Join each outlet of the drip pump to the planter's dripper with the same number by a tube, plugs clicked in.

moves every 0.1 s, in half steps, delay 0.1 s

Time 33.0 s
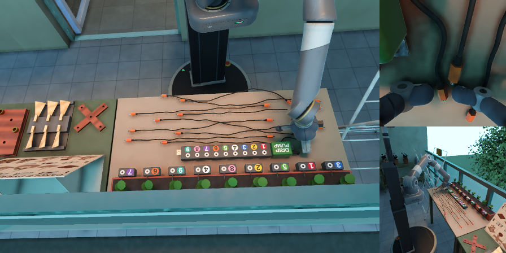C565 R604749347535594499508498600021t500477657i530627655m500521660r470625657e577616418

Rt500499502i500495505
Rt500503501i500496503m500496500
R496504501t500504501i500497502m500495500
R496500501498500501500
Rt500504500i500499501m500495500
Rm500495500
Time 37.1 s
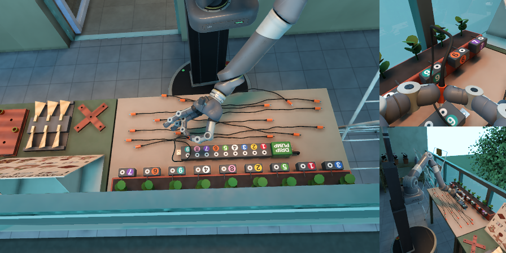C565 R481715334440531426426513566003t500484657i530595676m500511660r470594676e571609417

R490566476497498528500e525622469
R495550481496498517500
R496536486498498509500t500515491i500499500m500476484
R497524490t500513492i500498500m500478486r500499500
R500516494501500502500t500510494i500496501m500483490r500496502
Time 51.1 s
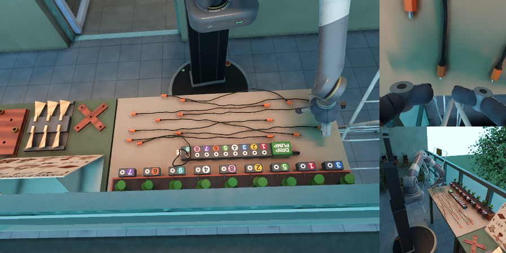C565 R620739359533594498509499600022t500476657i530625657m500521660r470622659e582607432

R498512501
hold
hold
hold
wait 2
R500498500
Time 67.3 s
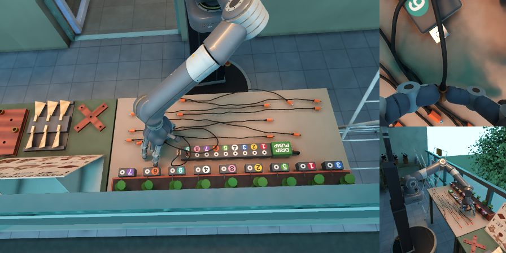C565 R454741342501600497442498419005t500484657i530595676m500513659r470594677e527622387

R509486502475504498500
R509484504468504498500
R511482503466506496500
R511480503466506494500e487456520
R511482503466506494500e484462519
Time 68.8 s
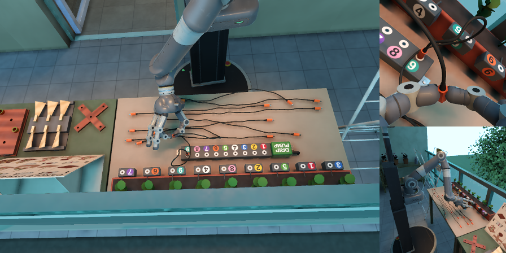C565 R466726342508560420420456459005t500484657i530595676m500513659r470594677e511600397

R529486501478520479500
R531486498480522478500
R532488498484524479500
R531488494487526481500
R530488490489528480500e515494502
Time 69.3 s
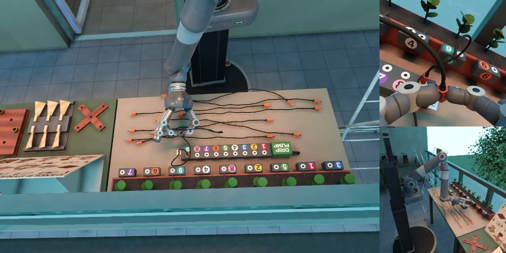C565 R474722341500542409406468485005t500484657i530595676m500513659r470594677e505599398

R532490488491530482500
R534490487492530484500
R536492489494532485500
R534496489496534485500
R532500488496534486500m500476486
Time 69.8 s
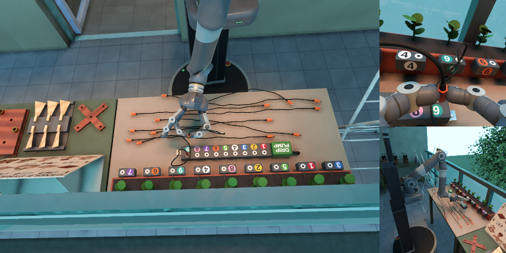C565 R483719338479536409402485516005t500484657i530595676m500513659r470594677e512596399

R527506483499534488500
R518514475499534490500
R511520470500534492500
R506526467500536492500
R507528469500534494500
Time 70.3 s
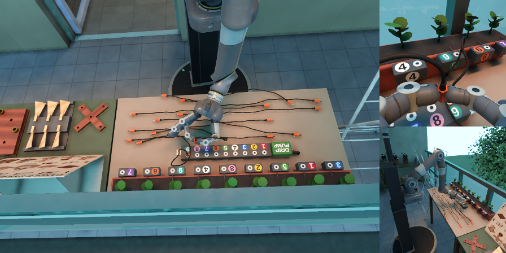C565 R488722333455538419412496547005t500484657i530595676m500513659r470594677e523597400

R507530478501524496500
R502530485499514498500
R500524492499508498500
R498516494
R499506496
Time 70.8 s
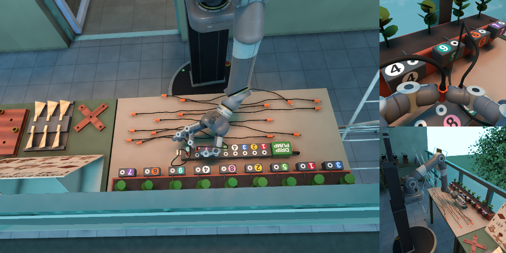C565 R489729327441540430423499564005t500484657i530595676m500513659r470594677e529605396

hold
hold
hold
R499508504499498502500
R499514504
R501518504497500505500
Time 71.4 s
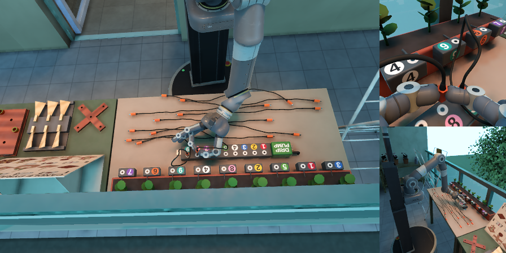C565 R489731327441540429423499564005t500484657i530595676m500513659r470594677e529607395

R501516502
R499516504499500502500
R498510501
R500508500
R502508499
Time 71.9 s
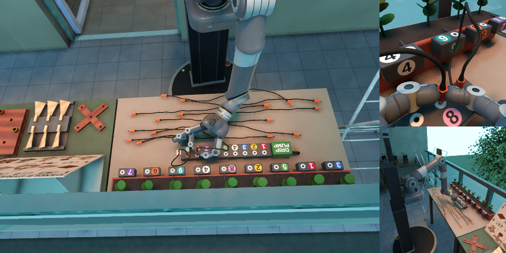C565 R489735328440537429423498564005t500484657i530595676m500513659r470594677e532612392

R500506500t500517490m500474483
R500506500
R500506500
R500506500
hold
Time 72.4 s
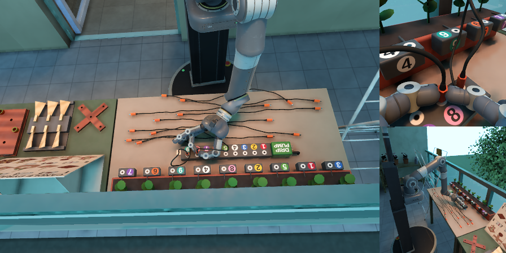C565 R489737328440537429423498564005t500484657i530595676m500513659r470594677e532614392

R501504502
hold
hold
hold
hold
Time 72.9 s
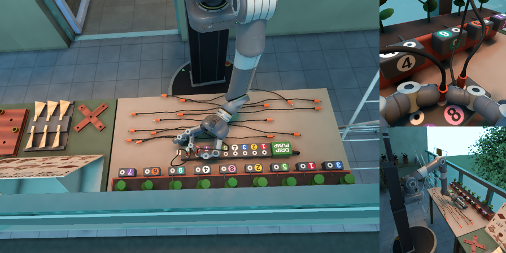C565 R489737328440537429423498564005t500484657i530595676m500513659r470594677e532614392

R501508504
R503516505
R503520505
R503520503
R501524502
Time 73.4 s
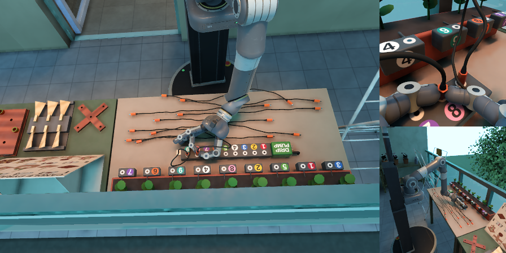C565 R489739328440536429423498564005t500485657i530595676m500513659r470594677e533616391

R500524500
R498516501
hold
hold
R498508501
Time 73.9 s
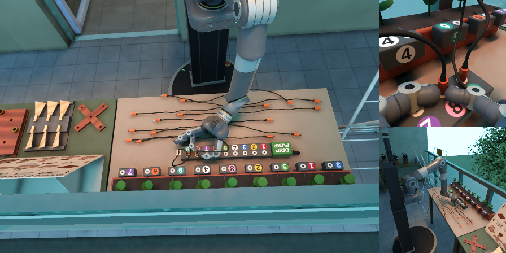C565 R489741328440536429423498564004t500485657i530595676m500513659r470594677e533618390

R498498501
R500488500
R500480500t500517489m500473482
R500474500
R498476501
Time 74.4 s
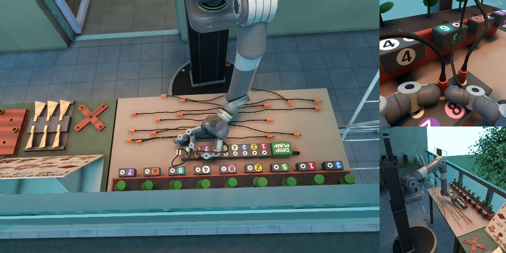C565 R489739328440537429423498564004t500485658i530595676m500512660r470594677e533615392

R498488501
R500496500
hold
hold
hold
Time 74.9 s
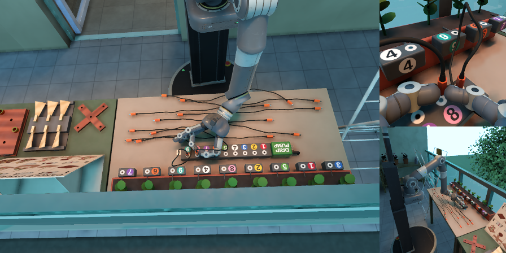C565 R489735328440537429423498564004t500485658i530595676m500512660r470594677e533612393

hold
R500508500
R501514502
R502514499
R502510499
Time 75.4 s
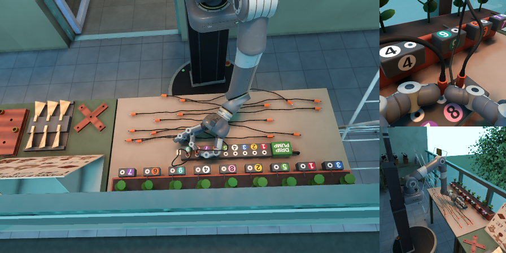C565 R489737329440537429423498564004t500485658i530595676m500512660r470594677e533614392

R500510500
R498510501
R498508501
R501508502
hold
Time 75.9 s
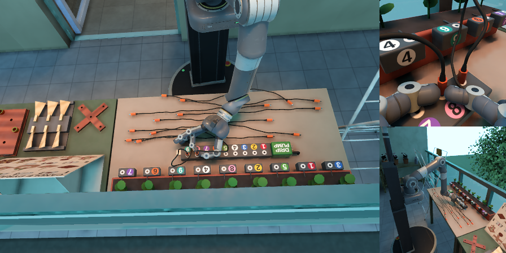C565 R489739329440537429423498564004t500485658i530595676m500512660r470594677e534616391

R500506500
hold
hold
R501502502t500518488m500472481
R501500502t500515490i500504498m500477484r500505497
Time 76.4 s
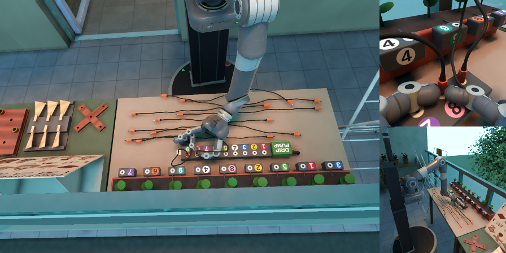C565 R489740329440537429423498564004t500485658i530595676m500512660r470594677e534617391

Rt500506495i500516491m500489493r500517491
R498498501t500498499i500522487m500502498r500522487
R498494499t500495500m500506500r500521486
R495488497t500495500i500515488m500507500r500516488
R495484495498500499500i500510491r500510492
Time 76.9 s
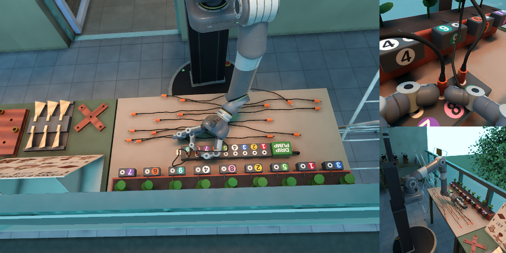C565 R489739329440537429423498564006t500483658i530614665m500513659r470614665e533616391

R492484494t500498500m500502500
R492484494i500504497r500502498
R495486495
R497490497t500501500
hold
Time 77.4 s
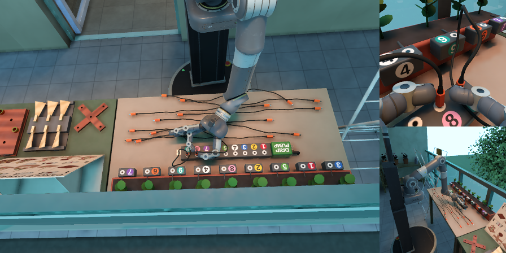C565 R488735327440537428423499564015t500479658i530625656m500518660r470624657e532612393

hold
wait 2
R499500496t500504500m500496500
R498500492t500505500
Rm500495500
Rt500504500m500495500
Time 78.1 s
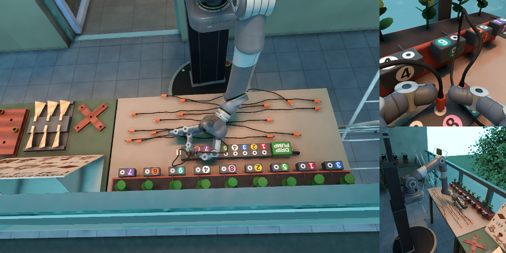C565 R487734326440536428423499564010t500482658i530625657m500516660r470624657e531612393

Rt500498500m500495500
Rt500499500m500499500
R501504504t500505496i500497503m500491494r500497503
R504506507t500513492i500493506m500483488r500493506
R503508505t500517489i500493506m500477483r500493506
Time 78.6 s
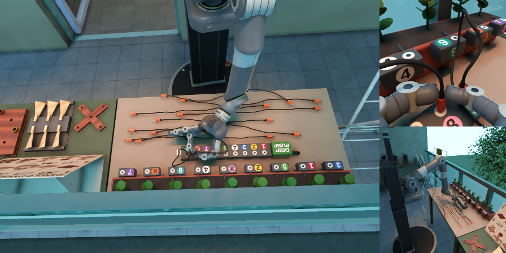C565 R487735326440536428423499564004t500484658i530624657m500511659r470624657e531612393

R501510504t500516491i500492506m500476484r500492506
R499514502i500492506m500477485r500492506
R499516502i500492506r500492506
R499520502i500492505r500492505
R499522504i500492505m500477485r500492505e498516492
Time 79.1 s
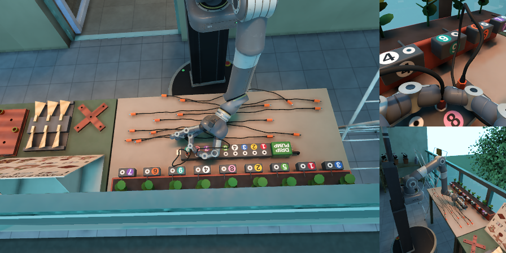C565 R488736327441536428423500564000t500486656i530613667m500510658r470613667e532614392

R500526506i500492505r500492505e496520491
R500530508i500492505r500492505
R500530508502502499500r500492504
hold
hold
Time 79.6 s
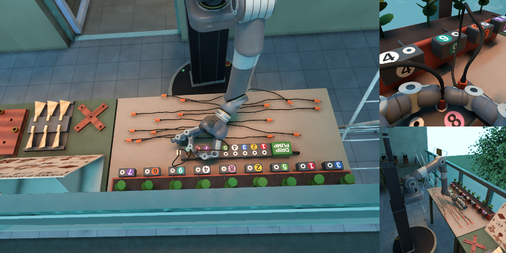C565 R488736326441536428423500564000t500486656i530602673m500510657r470602673e531614391

R500522506r500496501
R499514504
R499506504
R499498502
hold
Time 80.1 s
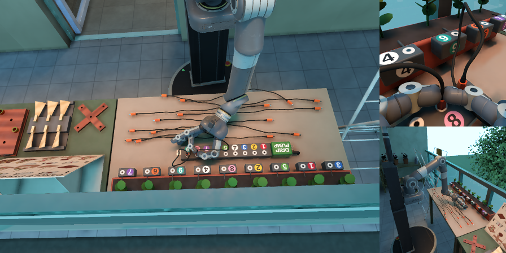C565 R488736327440537429423500564000t500486656i530600675m500510658r470594676e531613392

hold
R500502500t500514493m500478487
R500504500t500508495i500506496m500485491r500508497
Rt500498500i500517489m500500498r500520489
Rt500491501i500518488m500510501r500524486
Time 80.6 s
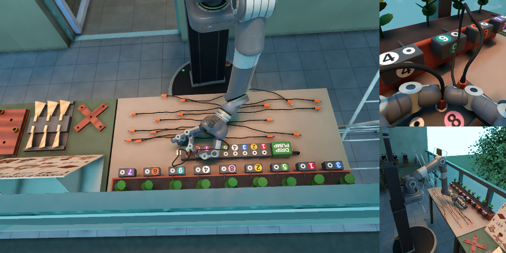C565 R488736327440536429423500564000t500486656i530600674m500510658r470595676e531613392

Rt500490502i500516489m500512502r500522485
Rt500490502i500512490m500512503
Rt500494501m500506501r500507494
Rt500498500i500504496m500501500
hold
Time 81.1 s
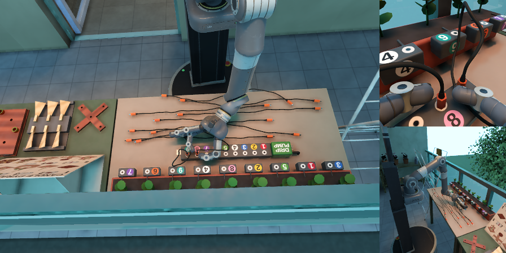C565 R488736327440536429423499564024t500476658i530623658m500523660r470623658e532614392

R502500506t500501500
R503498512
R507494519
R507492527
R508488539501502498500
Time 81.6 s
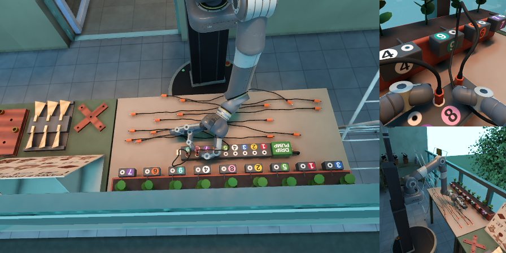C565 R489736329440537429423500564023t500476658i530624657m500522660r470625657e532613393

R505484552502506493500
R503476565502514485500
R506470571504520476500
R525466564506524474500e481424546
R547466552505524472500e486428551
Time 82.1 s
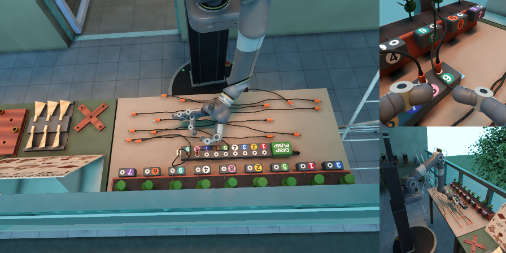C565 R490730345439545435430507571022t500476658i530624657m500522660r470625657e532601399

R565468537505524470500e493434553
R577472526505522470500e495444551
R585480515507520469500e493456543
R589488508507518469500e492468533
R591494501506518467500
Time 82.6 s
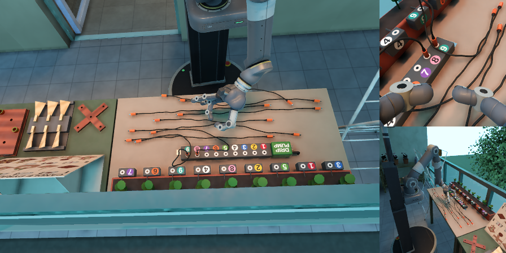C565 R508723355442564450450520584022t500476658i530625657m500522660r470625657e530584413

R592498497507516465500
R594504494509514465500
R593506492509512465500
R593508490509510465500
R593508490509508465500
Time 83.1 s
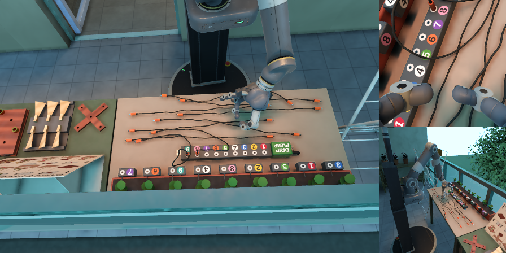C565 R534723356459583463471526592022t500476658i530624657m500522660r470625657e528580417

R593508490511506464500e470508481
R593508490513504464500
R590508489515502463500
R590508489515502463500
R588506490518502464500
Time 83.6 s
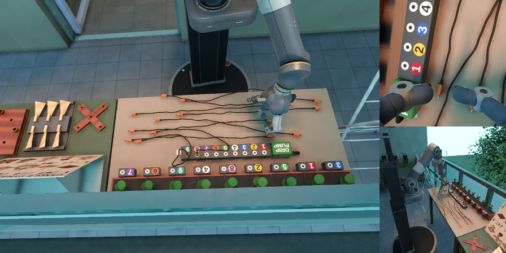C565 R560726354486596475485522596022t500476658i530624657m500522660r470625657e521583412

R586508490518500466500
R584514491518500466500
R582520491520500466500e443576440
R572530492521500468500e435596434
R556538492517500471500e439602439
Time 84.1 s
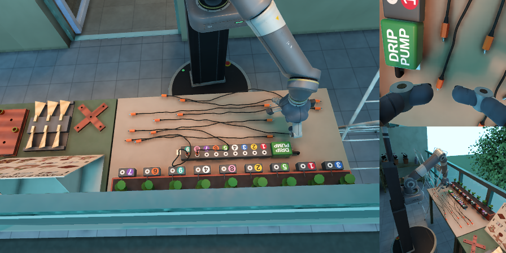C565 R585729352516598493491509599022t500476658i530624657m500522660r470625657e511597399

R536542495512500476500e447592454
R516540498510500483500e459572469
R503532497506500490500
R499522498
R498512501499500498500
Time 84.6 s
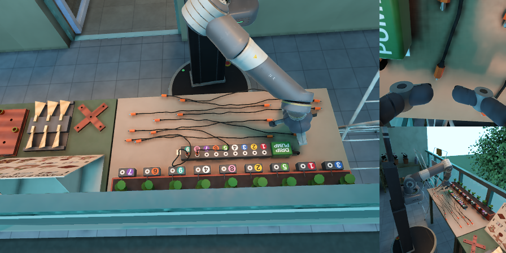C565 R594738352533594504492498600022t500476658i530624657m500522660r470625657e500618388

hold
hold
hold
R501508498
R501518498
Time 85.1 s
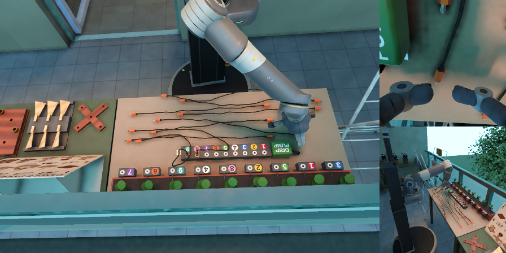C565 R594741352534594504492498600022t500476658i530624657m500522660r470625657e499619388

R504526499
R504530499500502500500
R502528499
R500522500
R500516500
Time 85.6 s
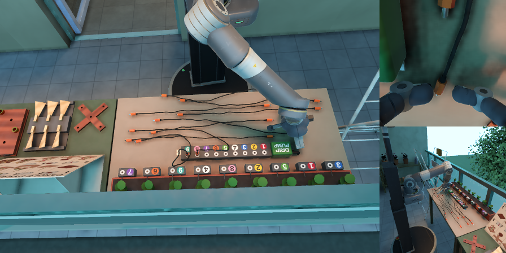C565 R594748351534594504493498600022t500476658i530625657m500522660r470625657e501623386

R499514502499500498500
R499512502498500499500i500498502
Ri500497503
hold
Ri500496504
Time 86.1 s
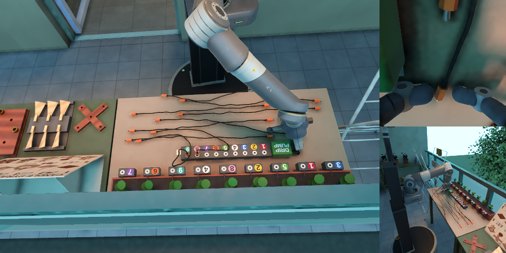C565 R594749351534594507493496600022t500476657i530627654m500522660r470625657e501626385

Rt500503500m500496500
R499506502t500504500i500497503m500495500
R499504502i500498502m500495500
Rt500504500m500495500
Rm500495500
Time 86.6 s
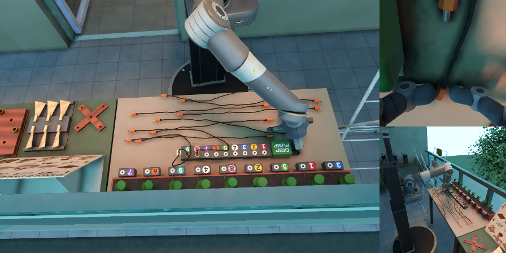C565 R594749351534594507493495600014t500480657i530627655m500517660r470625657e501626385

Rt500503500m500495500
Rt500504500m500495500
Rt500504500m500499500
R499502502t500502498i500497503m500495497r500499501
R499498502t500509495i500493506m500484491r500495504
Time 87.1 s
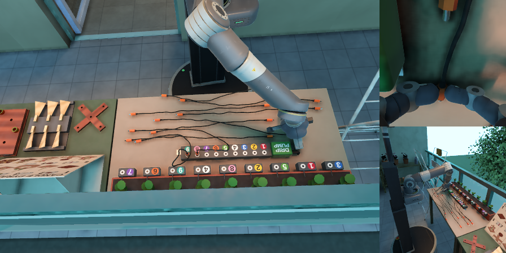C565 R594749351534594506493496600006t500483658i530627654m500513660r470625657e501626385

R501492502t500515491i500493506m500475484r500493506
R500484500t500516489i500493506m500474482r500493506
R496474499t500517489i500493506m500474482r500492506
R485464498495498505500i500492506r500492506
R472456497493496512500i500492506m500473481r500492506
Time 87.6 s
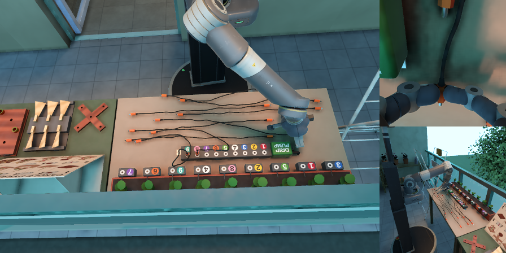C565 R594745351534594505493498600003t500484658i530620661m500511660r470617664e500622386

R457452495489492520500i500492506r500492505
R444452492486490526500i500492505r500492505
R438454493485488531500t500517489i500492505r500494504
R434458494486488533500i500492505r500493504
R432462491483490531500i500492505r500495503
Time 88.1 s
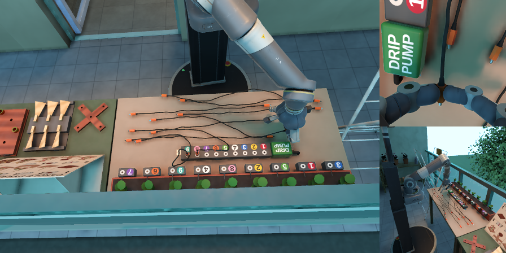C565 R579732349512599494483508598003t500484658i530607670m500511660r470605672e504605394

R430464491483490531500i500492505r500498501
R430464491486488533500i500493503r500498501
R432464491486488533500
R430464491484490533500e519464532
R428466494484490533500i500498501
